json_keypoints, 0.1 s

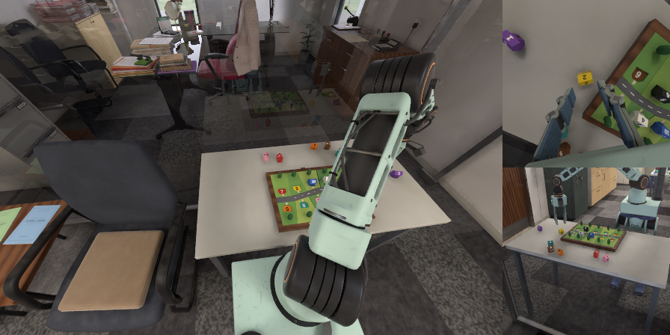R 409 -452 823, 0 -1 -100, -74 67 -1, 46. Base. Camera -4 126 1412, 63 -8 -77, -12 -99 0
{"arm": {"points": [409.0, -451.1, 943.1, 433.7, -474.5, 823.4, 384.8, -430.2, 822.9]}, "base": [0.0, 0.0, 0.000]}

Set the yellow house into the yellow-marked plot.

{"arm": {"points": [408.8, -452.0, 938.1, 433.5, -475.5, 818.4, 384.7, -431.1, 817.8]}, "base": [0.0, -0.2, 0.000]}
